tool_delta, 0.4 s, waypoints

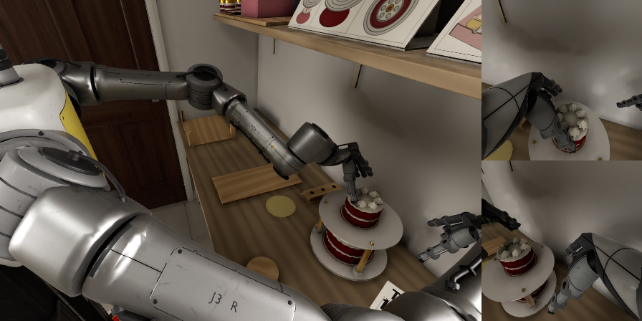R 430 475 344, -39 84 39, 70 -1 72, 72, tips 9 -10 133, 16 108 135, 7 47 80, -11 44 72. L 326 440 492, 49 82 -30, -57 3 -82, 104, tips 9 10 133, 25 -112 135, 7 -113 135, -12 -113 132. Base. Camera 709, -1 58 82, 100 2 0

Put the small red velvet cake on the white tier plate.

R494470481501500500501t500500500i500504499m500500499r500500500 L516498414499500500499t500499500i500500500m500500500r500500500 B500500500
